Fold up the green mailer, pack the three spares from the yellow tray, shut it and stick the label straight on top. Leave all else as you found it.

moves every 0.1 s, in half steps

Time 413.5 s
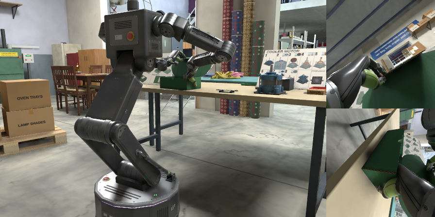C510 R552540685553573542433505574004t511537623i517555623m504556623r488556621l473556609e581486584 L538493728567524570483597482001t516463624i525448626m504447625r488448623l474451609e434482719

L512540505500502502500t502474488i494514493m500507496r501505497
hold
hold
Lt504477490i502518492r501507497
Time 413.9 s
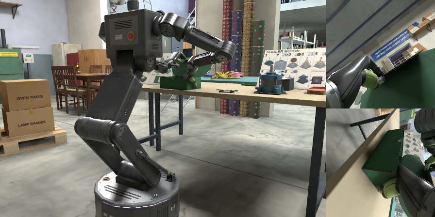C510 R552540685553573542433505574004t511537623i517555623m504556623r488556621l473556609e581486584 L540494729567522570484597484001t514461623i516446626m503444625r487447623l473451609e436482719

L500516498492500507500
L493506490487500509500i503519492
L487494485483500513500
L487486483483500515500
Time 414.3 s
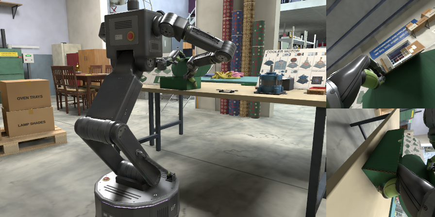C510 R552540685553573542433505574004t511537623i517555623m504556623r488556621l473556609e581486584 L537492727566529569480596479001t516461623i523447626m504445625r487447623l473451609e434481720

L489484483483500515500i498517493r501506497
L489480483481500517500
L489478483481500519500t502476489i495514494m501508497e491470513
L490478481479500520500i492511495m501506497r500503498e495466512
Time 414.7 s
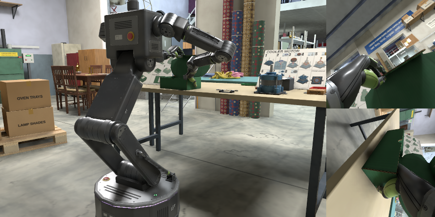C510 R552540685553573543433505574004t511537623i517555623m504556623r488556621l473556609e581486584 L534487723561544565470590468000t516461623i525448626m504447625r488448622l473451609e431476722

L493478485481502519500
L495488490489502513500i497515493
L500498498494500504500
hold
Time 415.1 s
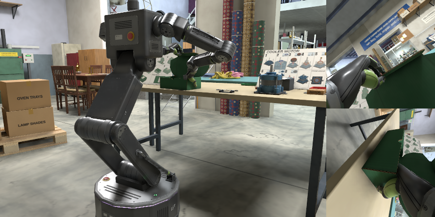C510 R552540685553573543433505574004t511537623i517555623m504556623r488556621l473556609e581486584 L532484721559553562464585462000t516461623i525448626m505447624r487448621l473451609e430472724

hold
L500498496494500506500t501484494i496509496m500504498r501502499
L493490490489500511500t500496499i498502500m500501500r500501500
L491486487487500513500t500502500i500499500m500498500r500498500l500498500
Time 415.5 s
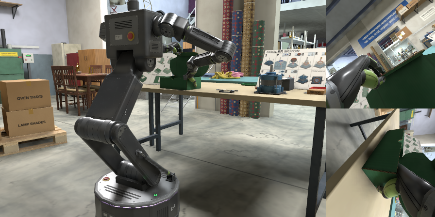C510 R552540685553573543433505574004t511537623i517555623m504556623r488556621l473556609e581486584 L531483720556558559460581458001t516462624i524447626m505447625r487447622l473451609e430470724

L489484487489500513500t500503500i502497500m500496500r500496500l500496500
L485480485491500511500t500506500i502491499m500493500r499489501l500493500
L483478481491500509500t500520500i501479499m500486500r500480500l499478501
L478476478491500509500t499521501i499478500m500482501r500478500l499473501e500476504
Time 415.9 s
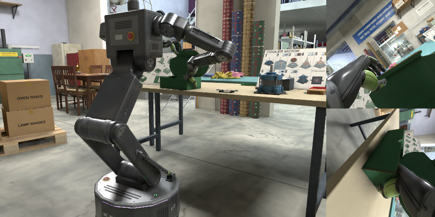C510 R552540685553573543433505574004t511537623i517555623m504556623r488556621l473556609e581486584 L527479715551567554454574452027t516476624i526432625m505435625r487431622l472434610e429467725

L474474476491500509500i497484500m500484501e500474504
L474474476491500509500t500506500i496493500m499489500l501489499e502476502
L470474478491502511500i496498500
L453478492491510513500
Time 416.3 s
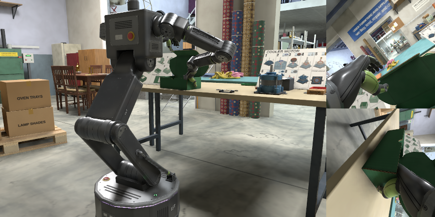C510 R552540685553573543433505574004t511537623i517555624m504556623r488556621l473556609e581486584 L520473710547574548448567448049t515486624i522421626m504421625r487421622l472418609e429461726

L435482509491518513500m500499500
L417484522491524515500
L408486529491528517500e330466485
L406488529491530517500e323460464
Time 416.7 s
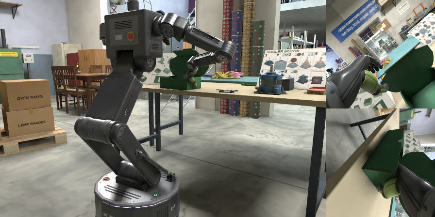C510 R552540685553573543433505574004t511537623i517555623m504556623r488556621l473556609e581486584 L502471714546582535431557455050t515486624i521421626m504421625r487421622l473418609e400455725

L408488529491532517500
L410486529491532517500
L412484531491530515500
L414486533491528515500
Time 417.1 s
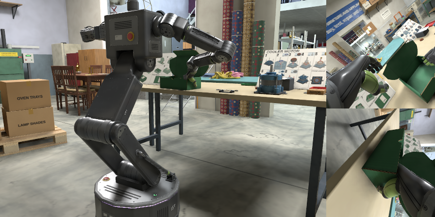C510 R552540685553573543433505574004t511537623i517555623m504556623r488556621l473556609e581486584 L481468720542589520416546470050t515486624i521421626m504421625r487421622l473418609e368450711

L418488532491528515500
L418488532491528515500
L418486530491530515500
L445490520493522511500
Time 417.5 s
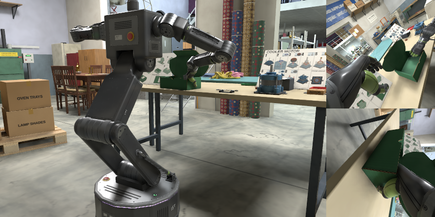C510 R552540685553573543433505574004t511537623i517555623m504556623r488556621l473556609e581486584 L462465725536593506408536486050t515486624i521421626m504421625r487421622l473418609e355450698

L481498510
hold
hold
hold
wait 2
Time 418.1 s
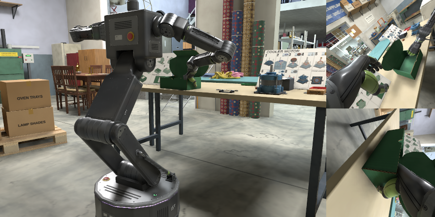C510 R552540685553573543433505574004t511537623i517555623m504556623r488556621l473556609e581486584 L461465726534594505407535487050t515486624i521421626m504421625r487421622l473418609e355450697

L508502501
hold
hold
hold
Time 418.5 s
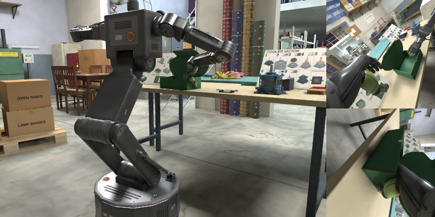C510 R552540685553573543433505574004t511537623i517555623m504556623r488556621l473556609e581486584 L461466726534594505407534487050t515486624i521421626m504421625r487421622l473418609e355450698

R506518498502500496500
R504510500502500498500
R502504502 L504498500
R502498504502500498500
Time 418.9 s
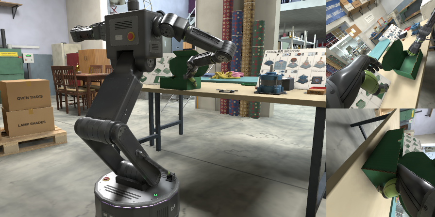C510 R552540685553574542433505574004t512537623i517555624m504556624r488556621l473556609e581486584 L462465726534594505407534487050t515486624i521421626m504421625r487421622l473418609e355450698

R511498509502498500500
R523498514
R529498514504496498500
R529498514
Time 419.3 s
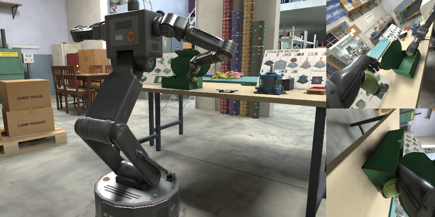C510 R557540688552573544432505573004t512537623i517555624m504556624r488556621l473556609e582484585 L462465726534594504407534487050t515486624i521421626m504421625r487421622l473418609e355450698

R529498514502496500500
R527500514502496500500
R519500509
R506502502
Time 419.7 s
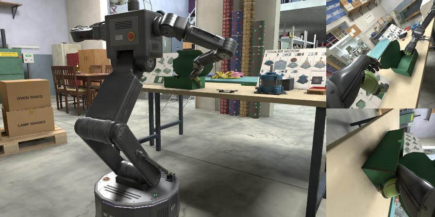C510 R561540691551574545430505571004t512537623i517555624m504556624r488556621l473556609e583482587 L462466726534594504407534487050t515486624i521421626m504421625r487421622l473418609e355450698

hold
hold
R502502498498498502500t503521492i502490496m500496498r500498499
R502502498496498504500t501500500i500499500m500499500r500499500
R502500498496498504500t500498500i499502500m500502500r500502500l500502500
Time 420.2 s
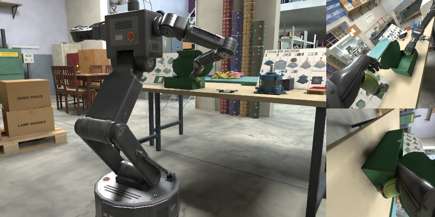C510 R561540691550575544429505571005t512536623i517555624m504556624r488557621l473556609e583481587 L462466726534594504407534487050t515486624i521421626m504421625r487421622l473418609e355450698

R502500496494498506500t501497500i499504500m500504500r500504500l500505500
R502500496492498507500t502490499i500512500m500511500r500509500l499513500
R500498498494498504500t503475500i500522501m500519501r500520501l499519501
Rt502475500i500522501m500523501r500524501l498522501
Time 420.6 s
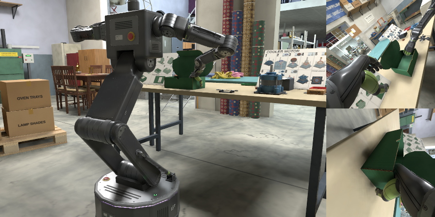C510 R561541691546579541428506569030t513524624i517568624m504569624r488568621l472570609e584478588 L462466726534594504407534487050t515486624i521421626m504421625r487421622l473418609e355450698

Rt501484501i502516501m500516501l500515500
Ri503508500r500509500l502507499
R500494498498500502500t501499500i504504500l501505499
R502480500489500511500m500501500l500503500
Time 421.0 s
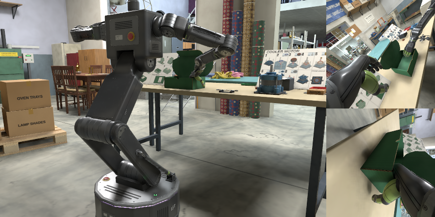C510 R561540691545580540428506569062t515508624i520585625m504585625r488586622l473585609e584478589 L462466726534594504407534487050t515486624i521421626m504421625r487421622l473418609e355450698

R504462502479500520500l500502500
R504448504476500522500
R502440504476500522500
R500430502478502522500
